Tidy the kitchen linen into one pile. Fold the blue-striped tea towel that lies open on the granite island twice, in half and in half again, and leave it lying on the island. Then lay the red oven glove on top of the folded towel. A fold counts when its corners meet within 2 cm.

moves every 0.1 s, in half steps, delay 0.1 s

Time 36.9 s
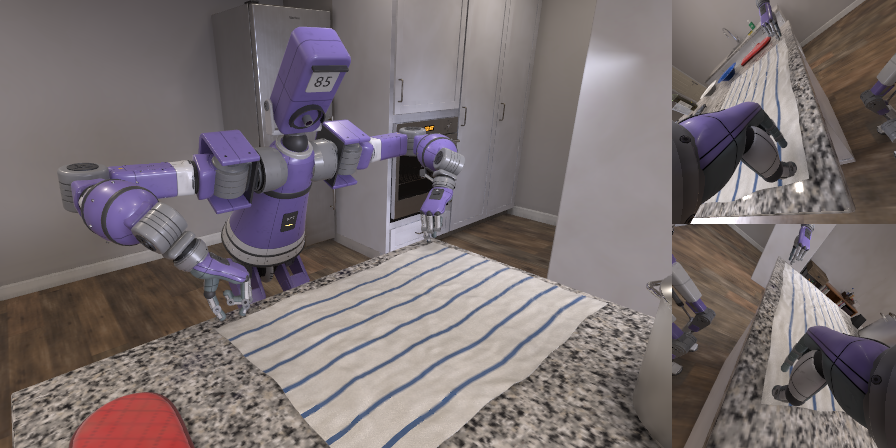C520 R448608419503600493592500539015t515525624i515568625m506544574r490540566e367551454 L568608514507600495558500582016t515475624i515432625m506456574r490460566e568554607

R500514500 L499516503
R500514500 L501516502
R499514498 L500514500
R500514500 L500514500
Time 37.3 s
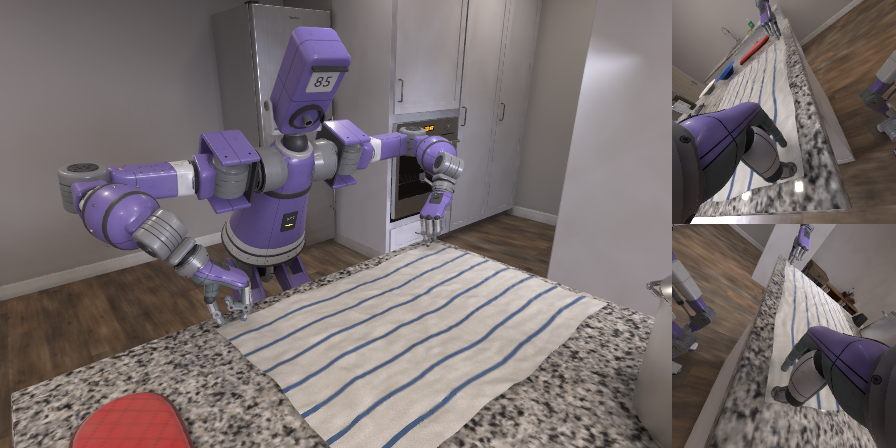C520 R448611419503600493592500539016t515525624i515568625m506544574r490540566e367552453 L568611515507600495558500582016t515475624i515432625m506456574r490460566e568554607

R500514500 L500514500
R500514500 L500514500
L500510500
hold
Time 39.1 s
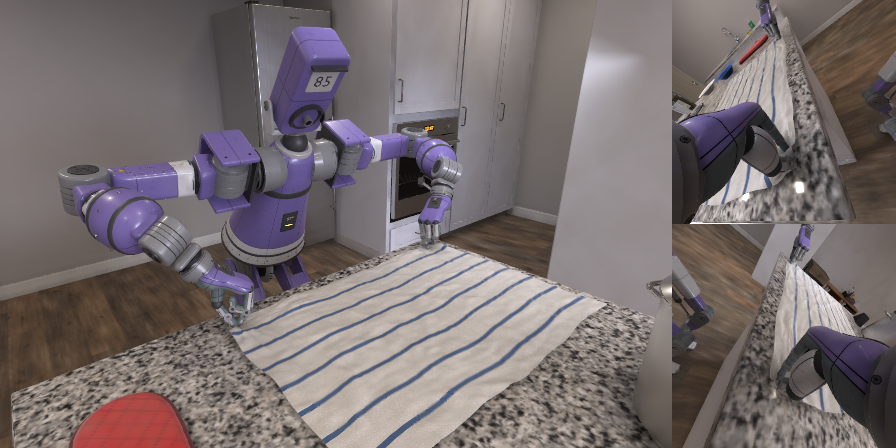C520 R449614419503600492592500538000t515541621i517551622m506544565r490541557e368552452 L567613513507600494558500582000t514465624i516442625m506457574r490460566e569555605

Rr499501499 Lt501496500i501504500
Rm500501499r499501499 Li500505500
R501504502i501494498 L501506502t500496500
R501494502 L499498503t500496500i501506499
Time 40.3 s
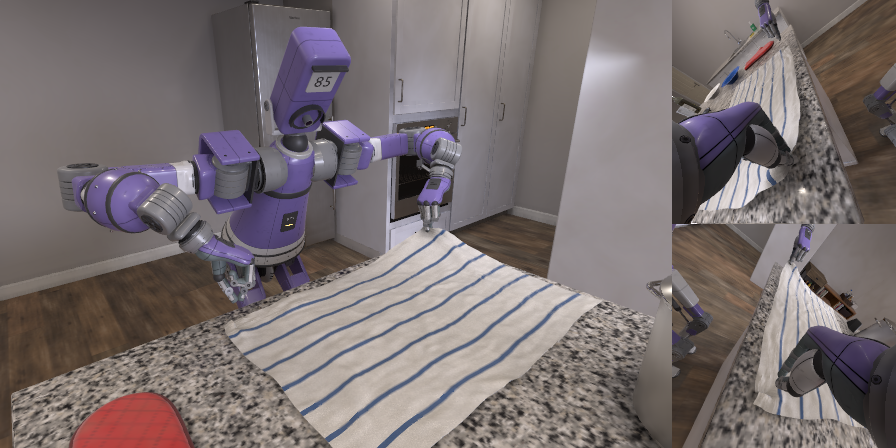C520 R450598421503600492592500539000t514540624i516554626m507544573r490540564e367551453 L565598512507600495558500582000t515462626i516448626m506457571r490460564e569553605

Rt501506498i501493498 Lm500500497
Rt501513496i502487495m500500497r500500498 L500500500m500500497r500500497
R500500500t501515495i502485494r500500497 L500500500m500500497r500499497
Rt501505498i501495498m500500497r500500497 Lm500500497
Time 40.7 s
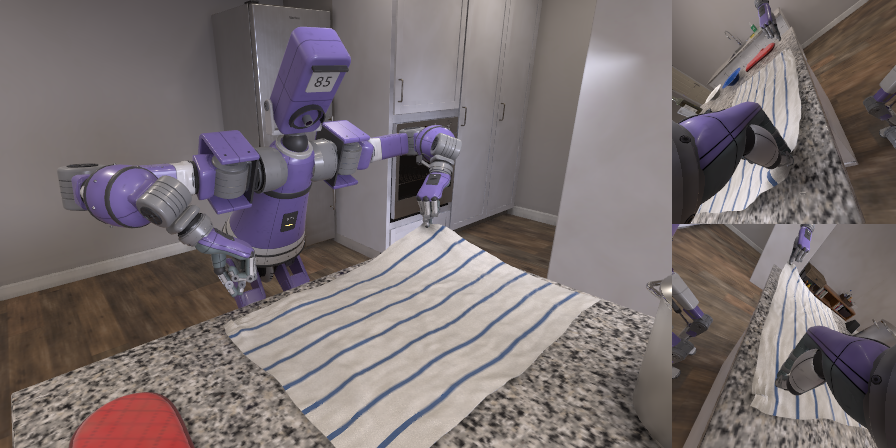C520 R451596421503600492592500539000t515542624i517552625m507544572r490540564e367551453 L565596512507600495558500582000t515462626i516448626m506456568r490460560e569553605

Rt501503499i501497499m500500497r500500497 Lm500500497r500499497
Rm500500497r500500497 Lm500500497
Rt501503499m500500497r500501498 Lm500499498r500499498
R500504500500498500500t500502499i500497499
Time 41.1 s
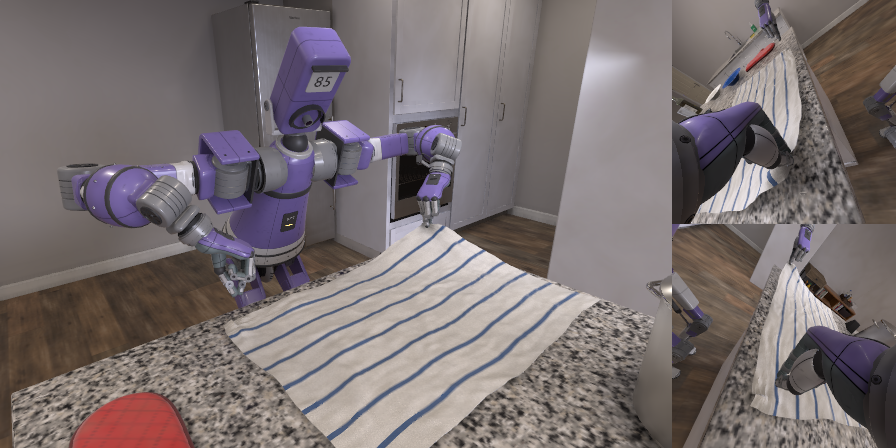C520 R451596421503600492592500539000t515541624i517552626m507544568r490540560e367551453 L565596512507600495558500582000t515462626i516448626m506456564r490458557e569553605

R499514498500494500500t500496499i499504500m500500502r500500502 Lm500499499r500499499
R497524499500492500500t500487500i498513500m500499505r500500505
R497530499500490500500t500484500i498517500m500500506r500500506
R497532499500488500500m500499504
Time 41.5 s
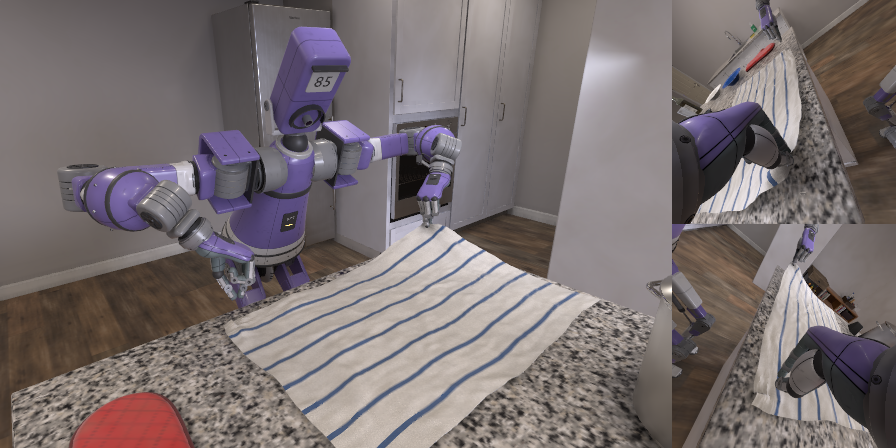C520 R450600421503600492591500542003t515534624i516560625m507543571r490540563e368551453 L565596512507600495558500582000t515462626i516448626m506455563r490457556e569553605

R499532498500488500500m500500502
R499532498500488500500
R499530498500490500500
R497528499500492500500
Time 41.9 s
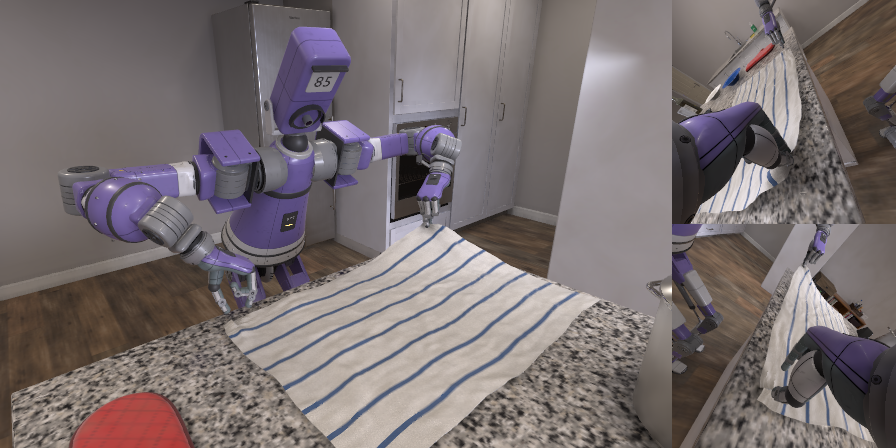C520 R450606421504600493587500550017t515524624i515570625m507543574r490541566e369553451 L565596512507600495558500582000t515462626i516448626m506455563r490457556e569553605

R497524499
R500520500500496500500
R500518500
R500518500
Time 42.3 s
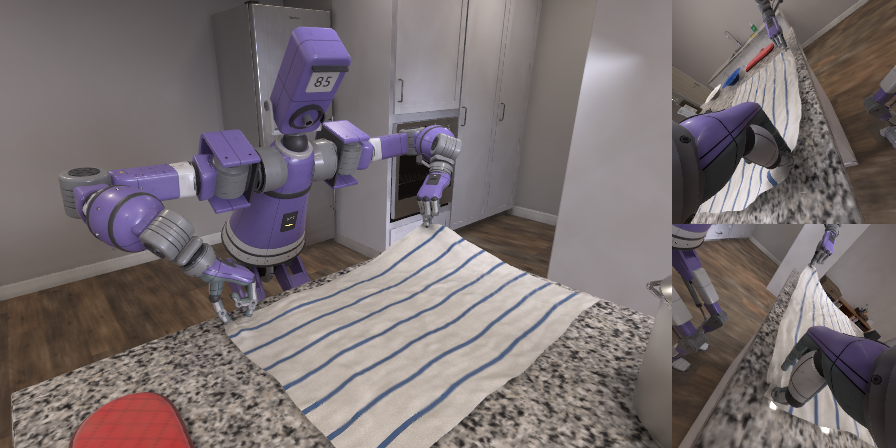C520 R450611421505600493585500553017t515524624i515570625m507543574r490541566e370553450 L565596512507600495558500582000t515462626i516448626m506455563r490457556e569553605

R500518500
R500514500t500501500
Rt500500501
Rt501504500i501496500r500500499
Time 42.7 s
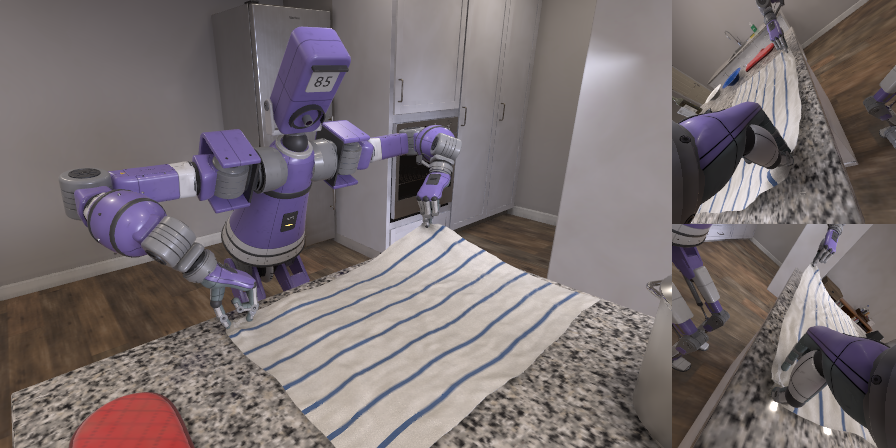C520 R450613421505600493585499553017t514524624i515569625m507543574r490541566e370554450 L565596513507600495558500582000t515462626i516448626m506455563r490457556e569553605

Rt501508499i501492499m500500497r500500497
Rt501510498i501489498
Rt501506499i501491498m500500497r500500497
Rt500501500i501495499m500500497r500500497
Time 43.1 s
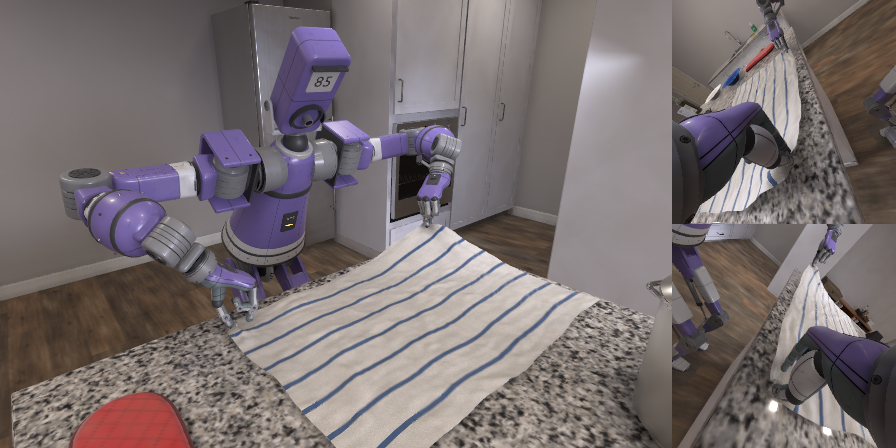C520 R450613421505600493585499553007t515532623i515564625m507543571r490541564e370554450 L565596512507600495558500582000t515462626i516448626m506455563r490457556e569553605

Rm500500497r500500497
R497508499498500501500t500502500i501495499m500500497
R500508500t501507498i502490497m500500497r500501498
R500508500t501510497i502487496m500500497r500501497
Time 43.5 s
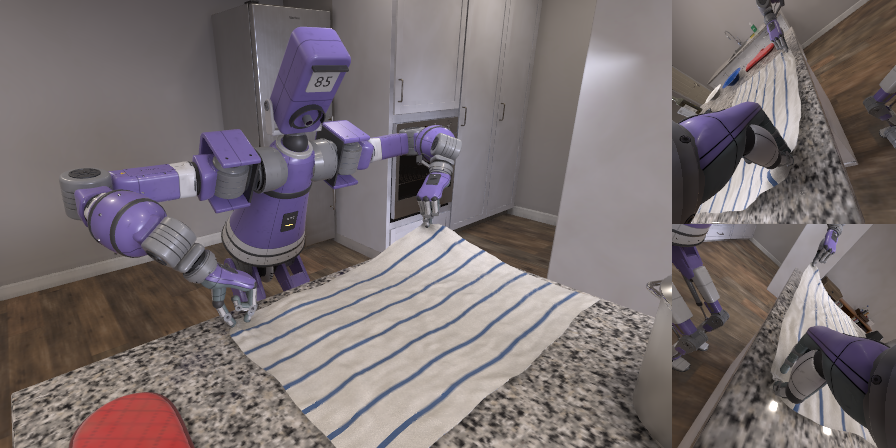C520 R450613421505600493585500553005t515533623i516562624m507543568r490541560e370554450 L565596512507600495558500582000t515462626i516448626m506455563r490457556e569553605

R503506501t501509497m500500497
R505504504m500501498r500501498
R505504504t501506499i501495499m500501498r500501498
R505504504
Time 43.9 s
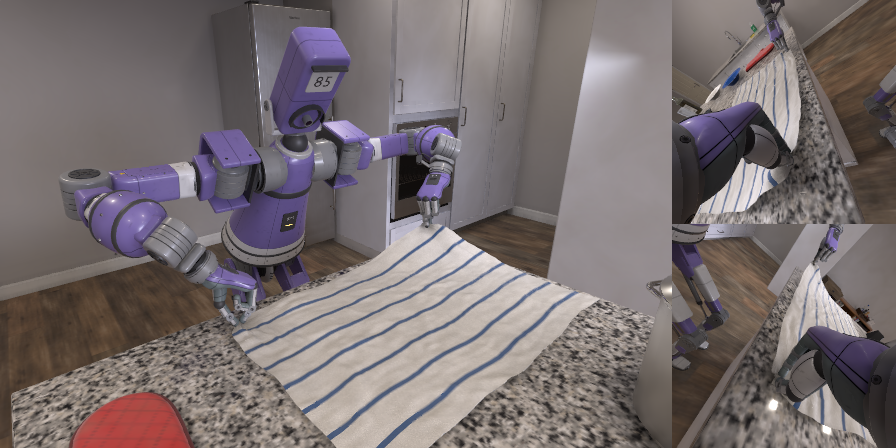C520 R451614421505600492585500553000t516538621i517554622m507544564r490542557e370554450 L565596512507600495558500582000t515462626i516448626m506455563r490457556e569553605

R505504504t501507499i501494499
R505506504t501508498i501493498m500501499
R505506504t501509498i501492498
R505506504t501510497
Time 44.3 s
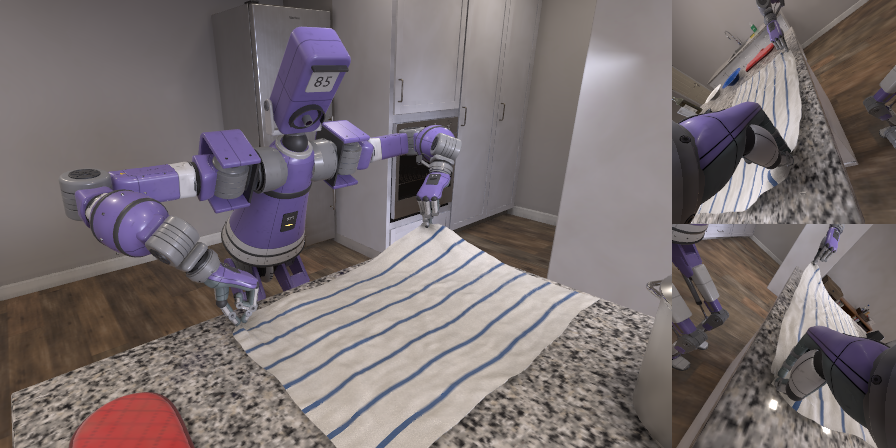C520 R451614421504600492585500553000t516538622i517553623m507545563r490543556e370554449 L565596512507600495558500582000t515462626i516448626m506455563r490457556e569553605

Ri501492497
Rt501511497i501491497
hold
R501504502
R503496501t501513496i502490496
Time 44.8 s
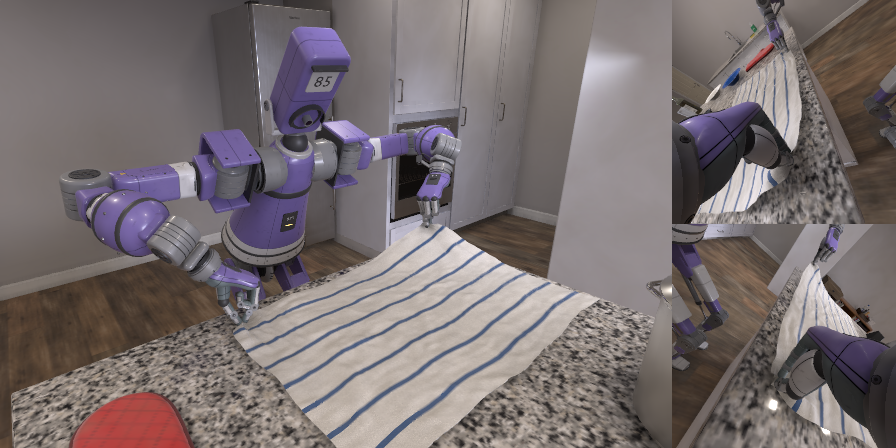C520 R452613422504600492585500553000t515538623i517553624m507545563r490543556e370554449 L565596512507600495558500582000t515462626i516448626m506455563r490457556e569553605

R503484501
R504476502
R501468502
R501462502i501489496
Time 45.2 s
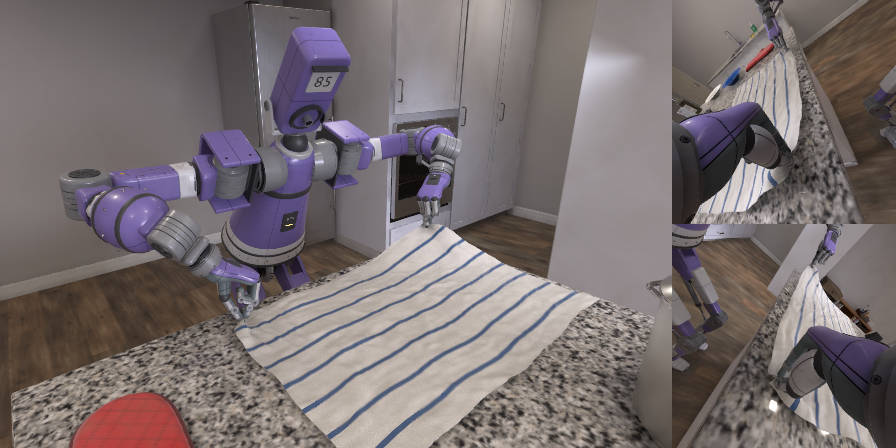C520 R452609422505600492585500553000t516539623i517553624m507545563r490543556e370554449 L565596512507600495558500582000t515462626i516448626m506455563r490457556e569553605

R498456501
R498454501t501513495
R497454499i502488495
R500460500
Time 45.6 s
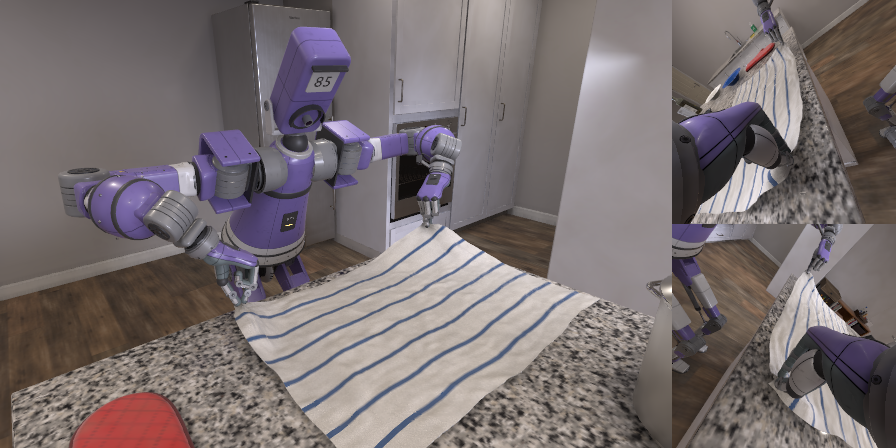C520 R452600422505600492585500553000t515539623i517553624m507545563r490543556e370553450 L565596512507600495558500582000t515462626i516448626m506455563r490457556e569553605

R500474500
R500488500
hold
hold
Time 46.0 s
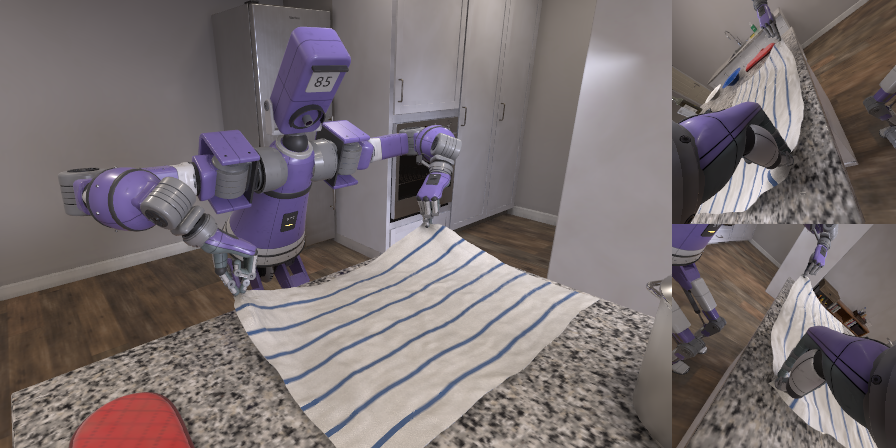C520 R452596422505600493585500553000t515539623i517553624m507545563r490543556e370552450 L565596512507600495558500582000t515462626i516448626m506455563r490457556e569553605

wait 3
R500498500 L500498500
R499486498500502500500 L499486498
R495468496501504502500 L496470498
R491446494503504501500 L494446494501500502500
R490428495503506501500 L491428494502500503500
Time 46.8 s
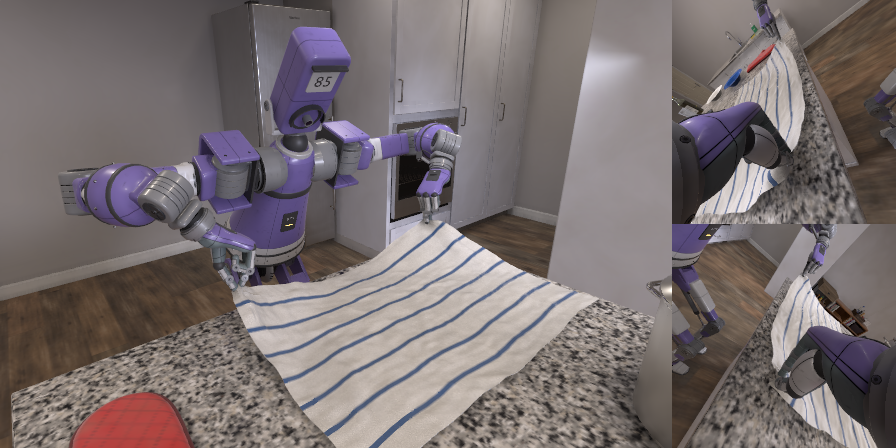C520 R451590422504600493586500552000t515539623i517553624m507545563r490543556e370552450 L564590512507600495558500582000t515462626i516448626m506455563r490457556e570553604

R489420493504508502500 L490418492502502503500
R486414492504508502500 L490412492502502503500
R485414491504508502500 L490412492502500503500
R486412490504508502500 L490414492502500503500
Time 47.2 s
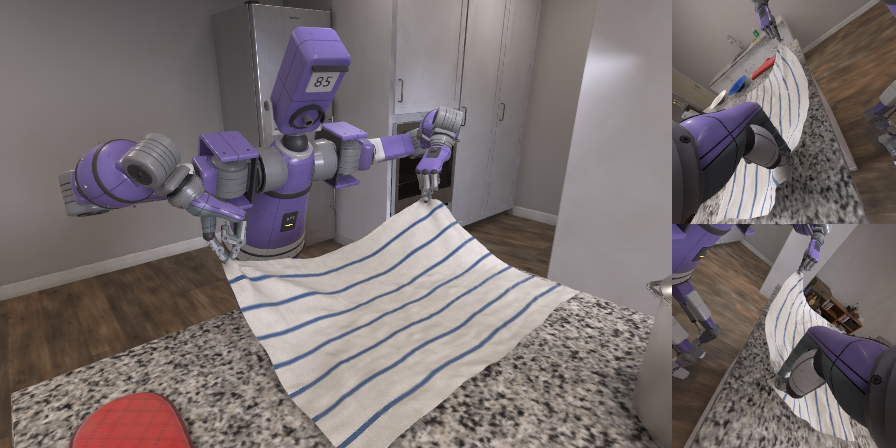C520 R448573420503600495588500547000t515539623i517553624m507545563r490543556e372553447 L562573510505600496558500581000t515462626i517448626m506455563r490457556e575554597

R488414491504506502500 L490414492502500503500
R488414491504506502500 L492414491505500504500
R488414491502508503500 L489414490
R488416491502508503500 L489416490502502503500
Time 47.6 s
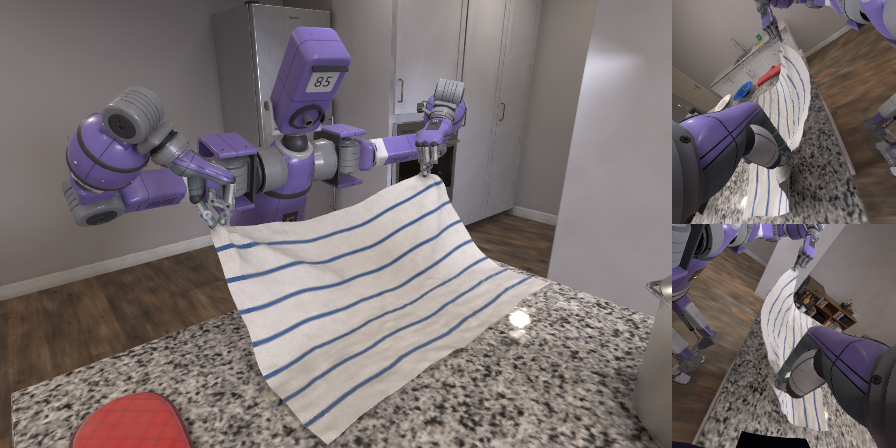C520 R445555418501600498591500542000t515539623i517553624m507545563r490543556e380554439 L560555509502600499558500581000t515462626i517448626m506455563r490457556e581553584

R489416493504508502500 L490416492502502503500
R489422493503506501500 L491424494
R490438495501504502500e521478485 L491438494501500502500e503462463
R491458496501504502500e496452509 L495456496501500502500
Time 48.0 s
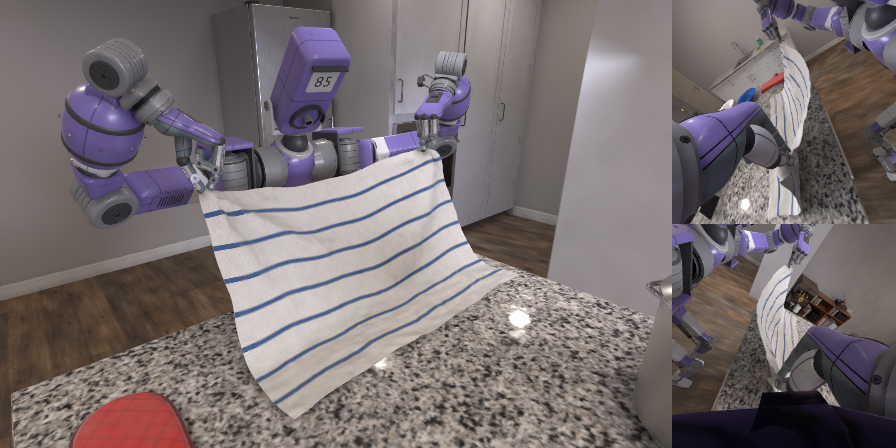C520 R443539417501600500592499538000t515539623i517553624m507545563r490543556e389549433 L558539507500600500559500581000t515462626i517448626m506455563r490457556e583546572

R494478499e492466510 L497476499
Re494484506
R502502499
hold
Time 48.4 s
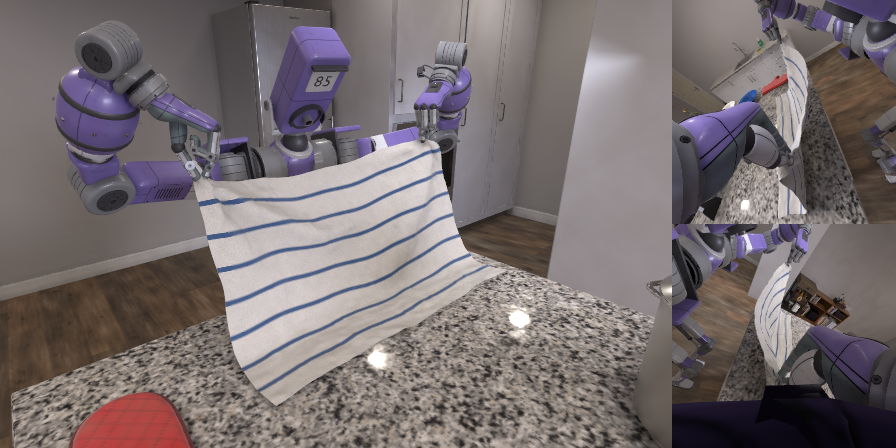C520 R442537417500600500593500537000t515539623i517553624m507545563r490543556e387545435 L558536507500600500559500581000t515462626i517448626m506455563r490457556e583544571

hold
hold
hold
hold
